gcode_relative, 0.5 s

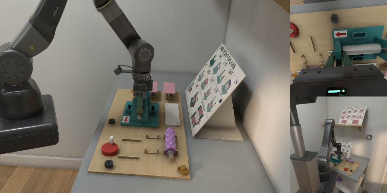R 485 -70 88, 0 0 -100, 40 92 0, 24. Base. Camera 153 -971 600, 33 84 -44, 94 -35 3

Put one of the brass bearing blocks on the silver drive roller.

G91 G1 X0.0 Y-0.2 Z-0.3 A0.1 B0.0 C0.0 S46.1
